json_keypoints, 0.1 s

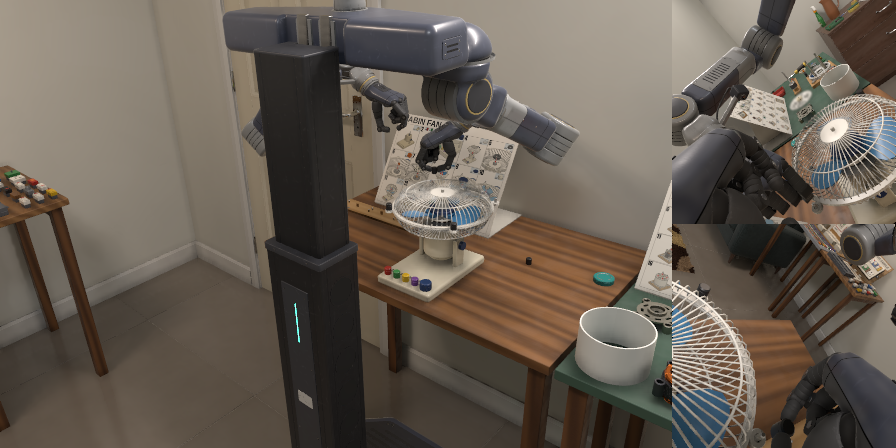R 400 69 212, -5 5 -100, -63 77 7, 3, tips 18 33 106, 18 58 108, 7 45 63, -10 43 56, -22 42 51. L 361 166 316, 1 -30 -96, -4 95 -30, 14, tips 17 -26 107, 17 -67 108, 7 -43 74, -10 -40 66, -21 -39 59. Base. Camera -843 -822 811, 63 64 -44, 69 -72 -6
{"right": {"points": [405.7, 62.5, 331.7, 407.7, 59.6, 211.2, 392.9, 77.6, 212.8], "thumb": [17.6, 33.3, 106.3], "index": [18.2, 58.4, 108.1], "middle": [6.8, 44.9, 62.9], "ring": [-10.0, 43.1, 55.9], "little": [-21.9, 41.7, 51.1]}, "left": {"points": [359.2, 201.9, 430.3, 360.0, 182.7, 310.6, 361.3, 150.2, 320.7], "thumb": [17.4, -26.1, 106.9], "index": [17.4, -66.7, 107.9], "middle": [6.5, -43.5, 74.0], "ring": [-9.8, -40.2, 65.8], "little": [-21.4, -39.3, 59.4]}, "base": [0.0, 0.0, 0.000]}

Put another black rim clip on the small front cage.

{"right": {"points": [403.3, 65.1, 328.0, 404.0, 63.8, 207.6, 391.3, 79.2, 209.1], "thumb": [17.1, 36.2, 104.4], "index": [19.2, 53.1, 105.2], "middle": [6.8, 44.7, 63.5], "ring": [-10.2, 43.4, 55.7], "little": [-21.4, 41.3, 51.3]}, "left": {"points": [359.4, 201.5, 430.3, 360.1, 182.3, 310.7, 361.4, 150.0, 320.6], "thumb": [17.7, -25.7, 107.5], "index": [17.4, -66.6, 107.9], "middle": [6.5, -43.4, 73.7], "ring": [-9.8, -40.2, 65.6], "little": [-20.8, -38.5, 58.9]}}
